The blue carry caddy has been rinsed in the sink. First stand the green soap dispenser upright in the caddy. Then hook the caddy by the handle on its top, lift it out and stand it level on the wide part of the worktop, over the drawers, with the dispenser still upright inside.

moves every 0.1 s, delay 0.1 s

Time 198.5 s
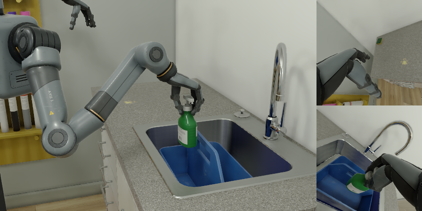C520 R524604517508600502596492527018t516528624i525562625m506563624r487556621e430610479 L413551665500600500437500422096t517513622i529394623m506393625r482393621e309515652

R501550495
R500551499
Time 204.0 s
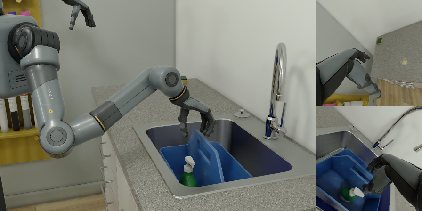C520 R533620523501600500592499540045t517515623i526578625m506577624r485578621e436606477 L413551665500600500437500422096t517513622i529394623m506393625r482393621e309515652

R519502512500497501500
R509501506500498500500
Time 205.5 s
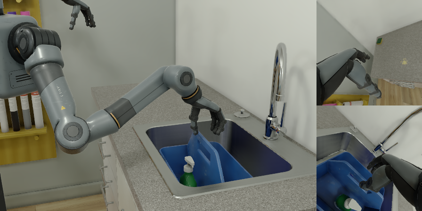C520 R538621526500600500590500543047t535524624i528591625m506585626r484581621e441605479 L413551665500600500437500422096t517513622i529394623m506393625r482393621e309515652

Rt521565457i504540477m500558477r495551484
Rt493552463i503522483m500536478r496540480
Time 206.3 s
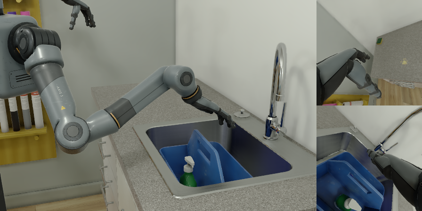C520 R538621526500600500590500543004t564599577i530610613m506628617r480626610e441605479 L413551665500600500437500422096t517513622i529394623m506393625r482393621e309515652

Ri498481494m500470494r503462492
hold
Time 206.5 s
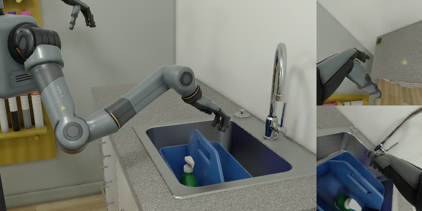C520 R538621526500600500590500543000t566596579i527583607m506591614r484585609e441605479 L413551665500600500437500422096t517513622i529394623m506393625r482393621e309515652

Ri500497498m500494497
hold
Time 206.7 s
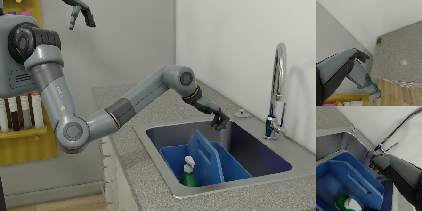C520 R538621526500600500590500543000t567595579i527582606m506588613r484580606e441605479 L413551665500600500437500422096t517513622i529394623m506393625r482393621e309515652

Rt506495499i500499499
Rt504496498
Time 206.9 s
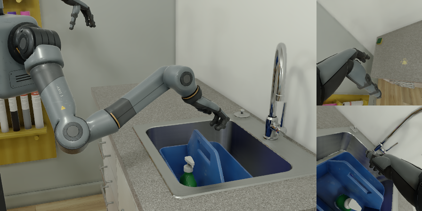C520 R538621526500600500590500543000t567595579i527581605m506586611r484579605e441605479 L413551665500600500437500422096t517513622i529394623m506393625r482393621e309515652

Rt506495498
Rt510492499
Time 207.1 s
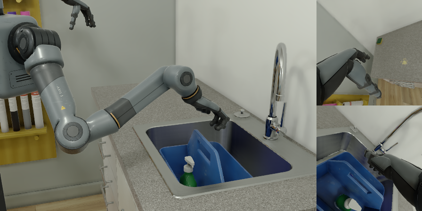C520 R538621526500600500590500543000t571592578i527581605m506585611r484579605e441605479 L413551665500600500437500422096t517513622i529394623m506393625r482393621e309515652

Rt513490500
Rt513489499
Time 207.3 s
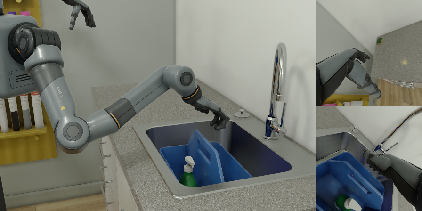C520 R538621526500600500590500543000t577587577i527581605m506585611r484579605e441605479 L413551665500600500437500422096t517513622i529394623m506393625r482393621e309515652

Rt512489499
Rt511488498
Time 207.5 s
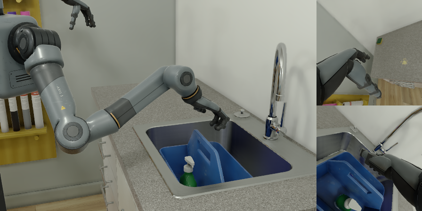C520 R538621526500600500590500543000t585580577i527581605m506585611r484579605e441605479 L413551665500600500437500422096t517513622i529394623m506393625r482393621e309515652

Rt511488498
Rt510487498
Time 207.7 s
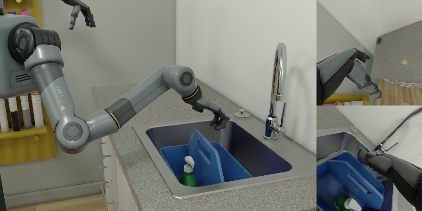C520 R538621526500600500590500543000t593571575i527581605m506585611r484579605e441605479 L413551665500600500437500422096t517513622i529394623m506393625r482393621e309515652

Rt510486497
Rt509486497
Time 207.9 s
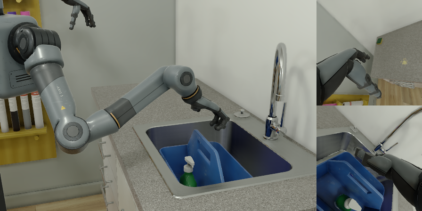C520 R538621526500600500590500543001t598566574i527581605m506585611r484579605e441605479 L413551665500600500437500422096t517513622i529394623m506393625r482393621e309515652

Rt509486496
R500506500t508485495
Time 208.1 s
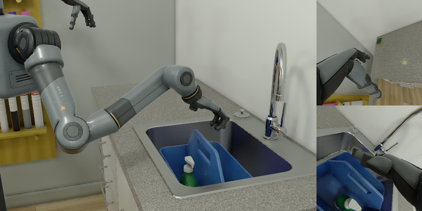C520 R538621526500600500590500543009t604557572i527581605m506585611r484579605e441605479 L413551665500600500437500422096t517513622i529394623m506393625r482393621e309515652

R500516500t507485495
R500525500t506485495
